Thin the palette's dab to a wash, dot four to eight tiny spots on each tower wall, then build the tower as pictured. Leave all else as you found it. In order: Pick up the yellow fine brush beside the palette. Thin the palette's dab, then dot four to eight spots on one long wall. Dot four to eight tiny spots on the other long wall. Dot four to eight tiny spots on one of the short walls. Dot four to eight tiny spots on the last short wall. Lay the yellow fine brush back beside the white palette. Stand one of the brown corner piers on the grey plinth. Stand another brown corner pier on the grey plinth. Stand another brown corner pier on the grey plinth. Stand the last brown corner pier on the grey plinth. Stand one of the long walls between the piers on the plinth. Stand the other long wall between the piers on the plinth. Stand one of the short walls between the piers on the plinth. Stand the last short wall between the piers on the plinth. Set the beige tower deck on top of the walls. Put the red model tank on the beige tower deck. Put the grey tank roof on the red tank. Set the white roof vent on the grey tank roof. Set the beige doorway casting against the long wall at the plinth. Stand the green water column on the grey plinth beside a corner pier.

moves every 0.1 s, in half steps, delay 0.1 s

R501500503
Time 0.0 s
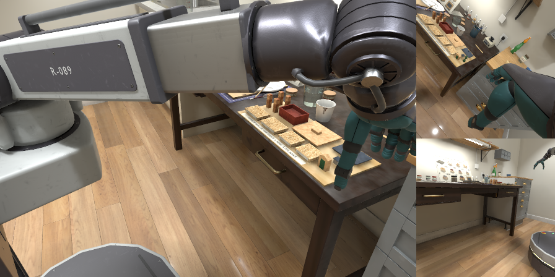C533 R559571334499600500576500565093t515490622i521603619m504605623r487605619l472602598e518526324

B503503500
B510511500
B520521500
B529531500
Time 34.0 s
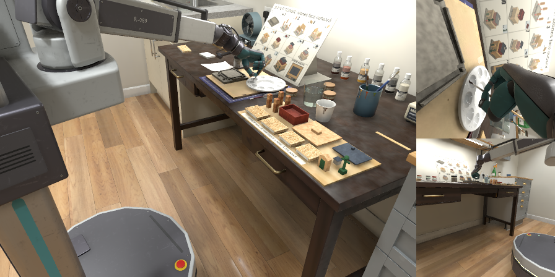C533 R553621549537579451580500560000t518539603i520553603m507533579r492530570l483531563e500572535

R502500496
R503500497
R504500502
R501500503
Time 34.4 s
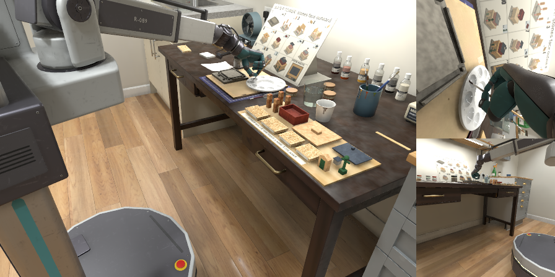C533 R553621549537579451580500560000t518539603i520553603m507533579r492530570l483531563e500572534

hold
R499500497
R502500496
R503498497
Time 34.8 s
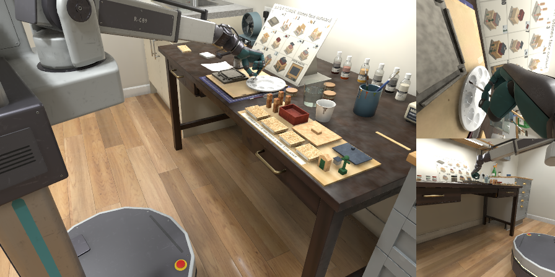C533 R553621549537579451580500560000t518539603i520553603m507533579r492530570l483531563e500572535

R502488494
R496478488
R490482472
R485496459
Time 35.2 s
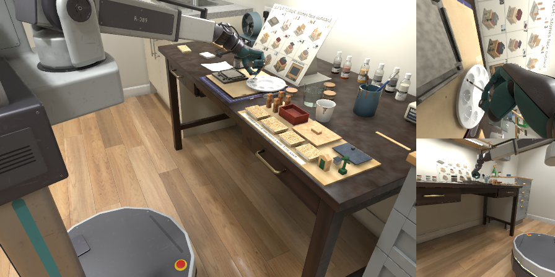C533 R553618548537579451580500560000t518539603i520553603m507533579r492530570l483531563e500569533

R488512460
R496518472
R499514491
R499506502
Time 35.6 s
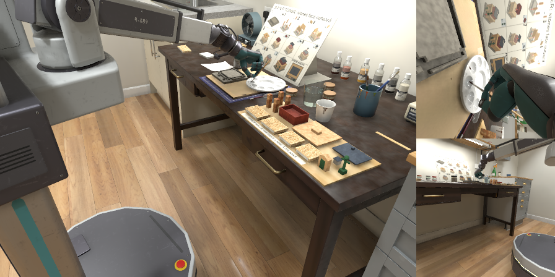C533 R550619541537579451580500560000t518539603i520553603m507533579r492530570l483531563e497570526

R497502503
R497500497
R500500494
R506500496
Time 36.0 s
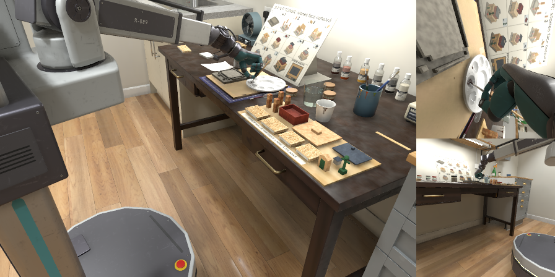C533 R550620541537579451580500560000t518539603i520553603m507533579r492530570l483531563e496571526

hold
R504500500
hold
hold
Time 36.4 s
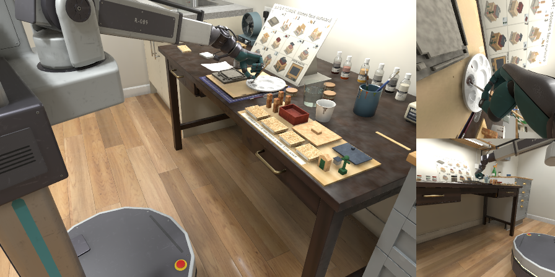C533 R550620540537579451580500560000t518539603i520553603m507533579r492530570l483531563e497571526

hold
hold
hold
hold
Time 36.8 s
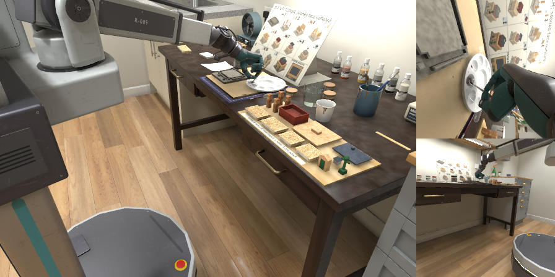C533 R550620540537579451580500560000t518539603i520553603m507533579r492530570l483531563e497571526

hold
hold
R503492508
R508484518501500498500
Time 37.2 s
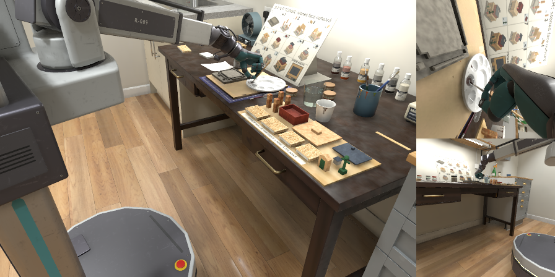C533 R550620540537579451580500560000t518539603i520553603m507533579r492530570l483531563e497571526

R513486531
R518496540
R517510533
R512522518
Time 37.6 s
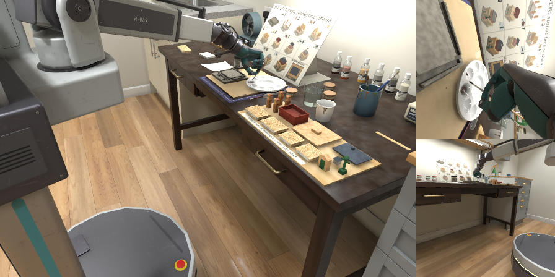C533 R552618546538579451580499560000t518539603i520553603m507533579r492530570l483531563e499569532

R505518509
R502506505
R497500501
R497500497
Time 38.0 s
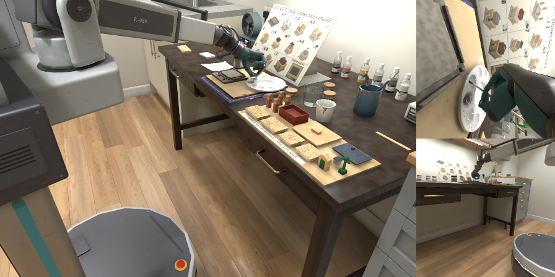C533 R554621549538579451580499560000t518539603i520553603m507533579r492530570l483531563e500572534

R502500496
R505500498
R504500502
R501500503
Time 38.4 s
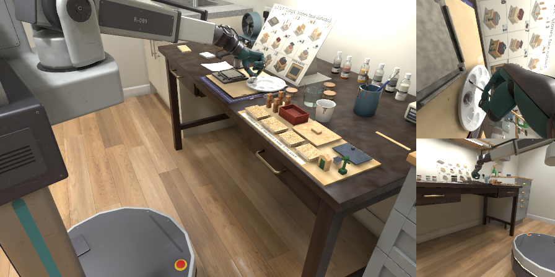C533 R553621549538579451580499560000t518539603i520553603m507533579r492530570l483531563e500572534

R500500500
R499500497
R502500496
R505500498
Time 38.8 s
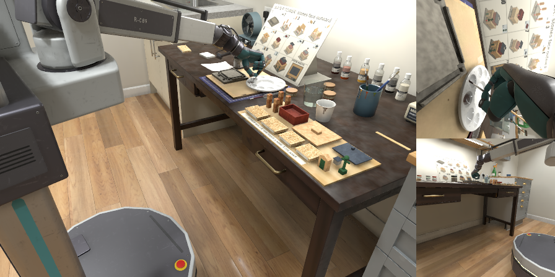C533 R553621549538579451580499560000t518539603i520553603m507533579r492530570l483531563e500572534

R504500502
R501500503
R499500502
R499500497
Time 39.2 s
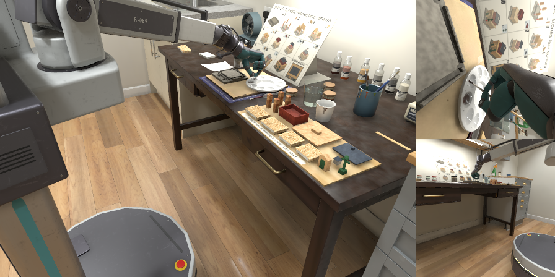C533 R553621549538579451580499560000t518539603i520553603m507533579r492530570l483531563e500572534

R502500496
R503500497
R504500502
R501500503
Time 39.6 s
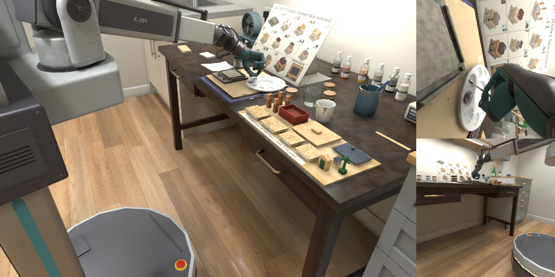C533 R553621549538579451580499560000t518539603i520553603m507533579r492530570l483531563e500572534

hold
R499500497
R502500496
R503498497
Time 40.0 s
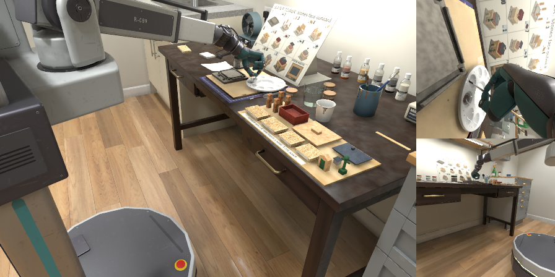C533 R553621549538579451580499560000t518539603i520553603m507533579r492530570l483531563e500572534

R502488494
R496480488
R490484472
R485494459
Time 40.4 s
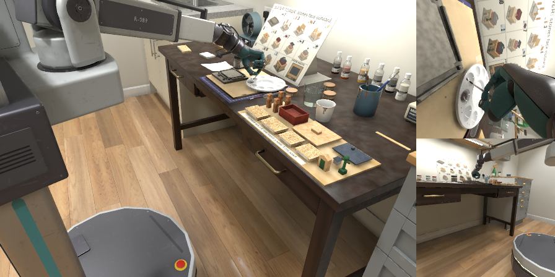C533 R553619548538579451580499560000t518539603i520553603m507533579r492530570l483531563e500570533

R488510460
R496518474
R499516491
R499506502
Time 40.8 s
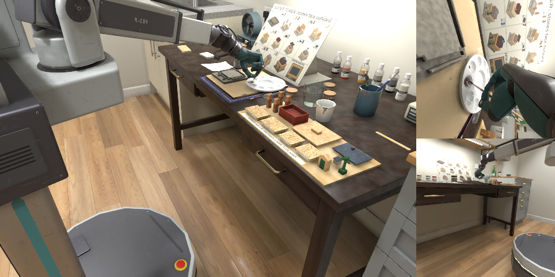C533 R551620541538579451580499560000t518539603i520553603m507533579r492530570l483531563e497571526

R497502503
R494500498
R500500494
R507500494
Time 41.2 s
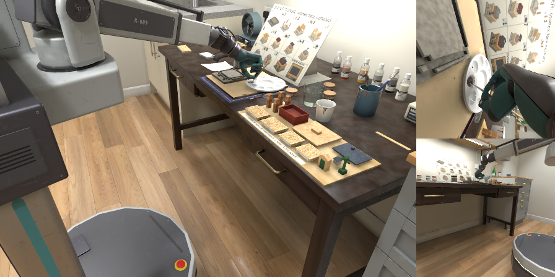C533 R550620541538579451580499560000t518539603i520553603m507533579r492530570l483531563e496571526

hold
R504500500
hold
hold
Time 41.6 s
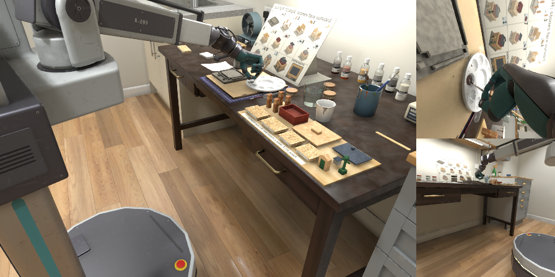C533 R550620540538579451580499560000t518539603i520553603m507533579r492530570l483531563e497571526

hold
hold
hold
hold
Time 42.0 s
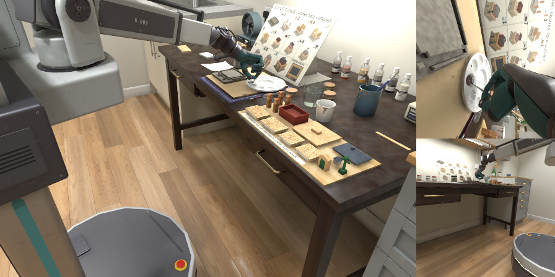C533 R551620540538579451580499560000t518539603i520553603m507533579r492530570l483531563e497571526

R502490510
R504482521
R509486534
R515496541
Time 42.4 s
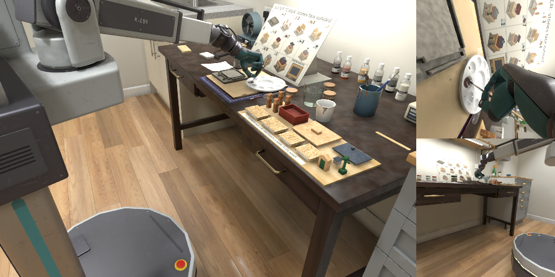C533 R551618542538579451580499560000t518539603i520553603m507533579r492530570l483531563e497570528

R517510533
R512522518
R507518509
R502506505
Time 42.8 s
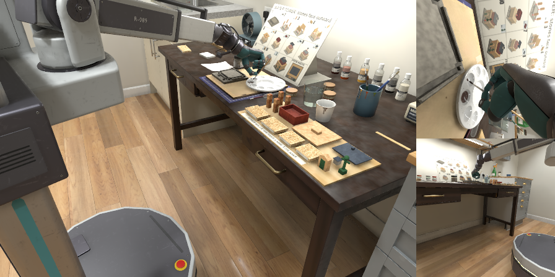C533 R553620549537579451580500560000t518539603i520553603m507533579r492530570l483531563e500571534

R497500501
R497500497
R502500496
R505500498
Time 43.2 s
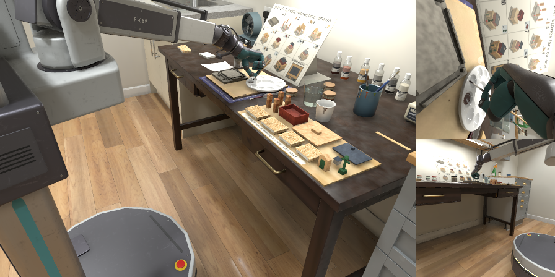C533 R553621549538579451580499560000t518539603i520553603m507533579r492530570l483531563e500572535

R504500502
hold
R500500500
R499500497
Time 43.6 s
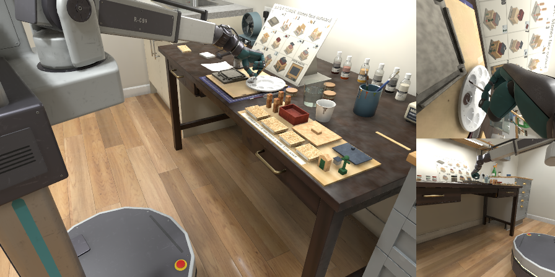C533 R553621549538579451580499560000t518539603i520553603m507533579r492530570l483531563e500572535

R501500498
R505500498
R504500500
R501500503
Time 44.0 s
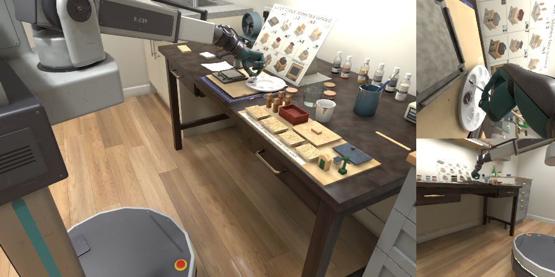C533 R553621549538579451580499560000t518539603i520553603m507533579r492530570l483531563e500572534

R499500502
R498500499
R502500496
hold
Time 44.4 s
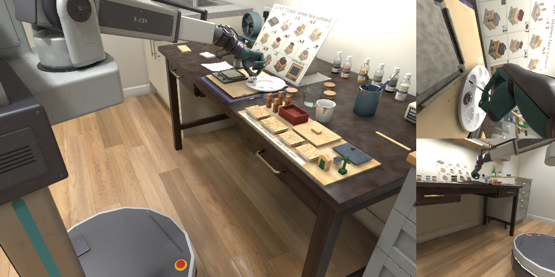C533 R553621549538579451580499560000t518539603i520553603m507533579r492530570l483531563e500572535

R504500500
R501500503
hold
R499500497
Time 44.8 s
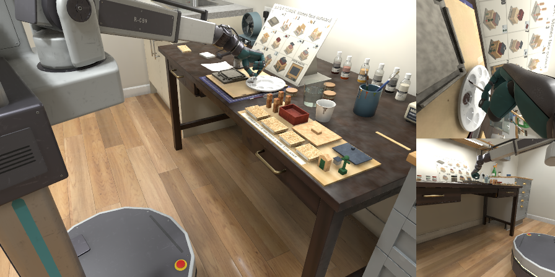C533 R553621549538579451580499560000t518539603i520553603m507533579r492530570l483531563e500572535

R502500496
R503500497
R502490494
R496478488
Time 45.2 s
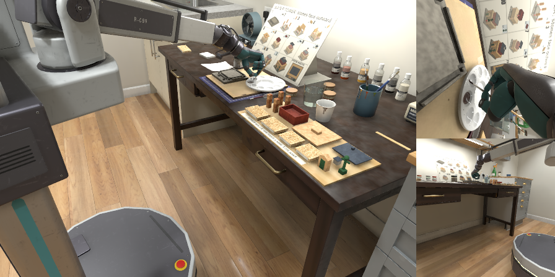C533 R553621549538579451580499560000t518539603i520553603m507533579r492530570l483531563e500572534

R488482471
R485494459
R490510461
R496518474499500502500
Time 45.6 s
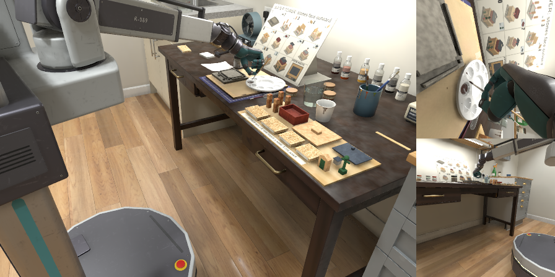C533 R551618544538579451580499560000t518539603i520553603m507533579r492530570l483531563e498569529

R499516491
R499508502
R497502503
R494500498
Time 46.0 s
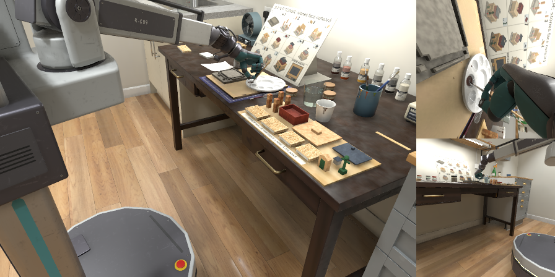C533 R550621541537579451580500560000t518539603i520553603m507533579r492530570l483531563e497571527

R500500494
R506500496
R507500499
R504500500
